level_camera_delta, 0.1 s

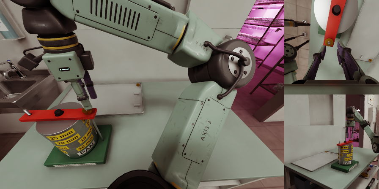R -166 209 227, -1 100 2, -28 -2 96, 34. Base. Head -3 40. Camera 488, 0 64 77, 100 0 0

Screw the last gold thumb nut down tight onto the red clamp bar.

R528493533507501504500 B500500500 E499500
